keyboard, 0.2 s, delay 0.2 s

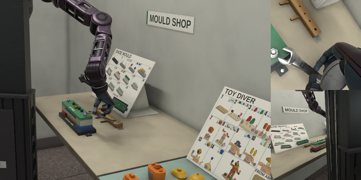R -123 506 1395, -24 94 -24, 69 34 64, 4, tips 15 25 91, 16 46 91, 6 38 53, -8 34 49, -17 32 45. Base. Camera 594, 1 27 96, 100 -4 0

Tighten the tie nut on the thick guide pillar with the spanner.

> a1 f6 k2 q1 j2 x4
